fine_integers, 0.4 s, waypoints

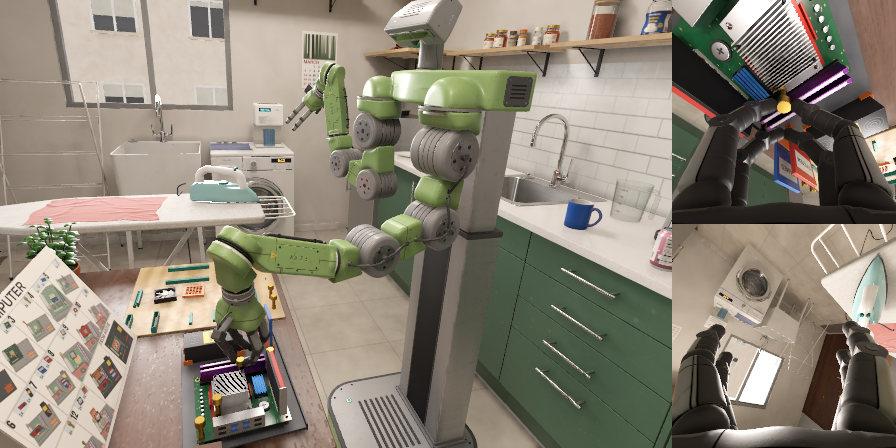R 223 -630 1238, 24 -75 -62, 74 56 -39, 126, tips 18 -74 147, 18 74 147, -18 74 147, -18 -74 147. L 539 272 840, -5 -17 -98, 83 -56 6, 13, tips 19 14 146, 18 -15 146, -18 -6 144, -18 7 144. Base. Camera 578 986 1381, -28 -90 -34, -96 29 4
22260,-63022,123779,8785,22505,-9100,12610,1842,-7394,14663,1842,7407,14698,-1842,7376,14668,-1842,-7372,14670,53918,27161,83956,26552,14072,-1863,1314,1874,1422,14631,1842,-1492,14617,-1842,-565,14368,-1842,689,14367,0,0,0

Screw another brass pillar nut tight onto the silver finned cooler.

22237,-63091,123747,8784,22504,-9098,12610,1842,-7381,14669,1842,7404,14701,-1843,7362,14675,-1842,-7362,14675,54590,26751,84494,21693,20428,-1260,1812,1872,1760,14654,1842,-1774,14651,-1842,-910,14377,-1842,1030,14371,12,9,3
